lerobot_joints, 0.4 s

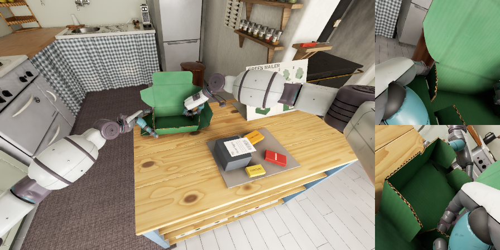R joints 104 48 -88 87 105 -45 -66, 819 -177 38, 31 1 -95, 5 100 2, 0, tips 23 44 132, 28 63 135, 9 56 79. L joints 70 40 -54 95 72 -32 50, 790 26 31, -7 -82 -56, -100 6 4, 119, tips 27 39 139, 35 -151 142, 6 -164 138. Torso joints 418. Base. Head -13 45. Camera 221 -18 572, 69 -16 -71, -22 -97 0
{"right_j1.pos": 103.8, "right_j2.pos": 48.4, "right_j3.pos": -87.7, "right_j4.pos": 87.4, "right_j5.pos": 105.1, "right_j6.pos": -44.7, "right_j7.pos": -65.7, "right_grip.pos": 0, "right_thumb_x.pos": 23.1, "right_thumb_y.pos": 44.3, "right_thumb_z.pos": 132.3, "right_index_x.pos": 28.0, "right_index_y.pos": 63.4, "right_index_z.pos": 135.1, "right_middle_x.pos": 9.2, "right_middle_y.pos": 55.9, "right_middle_z.pos": 79.0, "left_j1.pos": 69.6, "left_j2.pos": 40.5, "left_j3.pos": -53.5, "left_j4.pos": 95.1, "left_j5.pos": 72.0, "left_j6.pos": -32.2, "left_j7.pos": 50.1, "left_grip.pos": 100, "left_thumb_x.pos": 27.3, "left_thumb_y.pos": 38.9, "left_thumb_z.pos": 138.7, "left_index_x.pos": 35.0, "left_index_y.pos": -150.7, "left_index_z.pos": 141.6, "left_middle_x.pos": 5.8, "left_middle_y.pos": -164.2, "left_middle_z.pos": 138.4, "t1.pos": 417.7, "forward.pos": 0.0, "left.pos": 0.0, "turn_left.pos": 0.0, "pan.pos": -12.9, "tilt.pos": 45.3}

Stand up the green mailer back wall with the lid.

{"right_j1.pos": 103.6, "right_j2.pos": 48.1, "right_j3.pos": -87.8, "right_j4.pos": 87.3, "right_j5.pos": 105.3, "right_j6.pos": -44.8, "right_j7.pos": -66.2, "right_grip.pos": 0, "right_thumb_x.pos": 26.3, "right_thumb_y.pos": 63.2, "right_thumb_z.pos": 122.2, "right_index_x.pos": 31.7, "right_index_y.pos": 47.0, "right_index_z.pos": 123.9, "right_middle_x.pos": 9.1, "right_middle_y.pos": 56.0, "right_middle_z.pos": 79.0, "left_j1.pos": 70.0, "left_j2.pos": 40.1, "left_j3.pos": -53.6, "left_j4.pos": 95.1, "left_j5.pos": 70.8, "left_j6.pos": -33.0, "left_j7.pos": 51.8, "left_grip.pos": 100, "left_thumb_x.pos": 39.7, "left_thumb_y.pos": 36.9, "left_thumb_z.pos": 139.7, "left_index_x.pos": 32.0, "left_index_y.pos": -146.7, "left_index_z.pos": 144.9, "left_middle_x.pos": 5.8, "left_middle_y.pos": -168.3, "left_middle_z.pos": 137.3, "t1.pos": 417.5, "forward.pos": -0.1, "left.pos": 0.0, "turn_left.pos": 0.0, "pan.pos": -12.9, "tilt.pos": 45.3}
